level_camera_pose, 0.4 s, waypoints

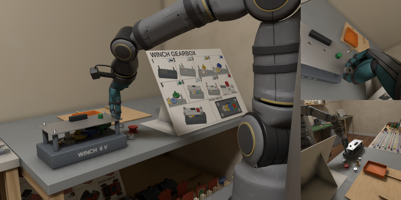R -94 191 728, 1 100 -2, -29 2 96, 15, tips 12 26 104, 20 54 105, 5 54 105. Base. Camera 290, 0 20 98, 100 1 0
R477548432501600498471502596015t500500500i500500500m500500500 B500500500

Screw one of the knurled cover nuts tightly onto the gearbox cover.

R477547433500600500550500587000t502511497i499493498m500493497
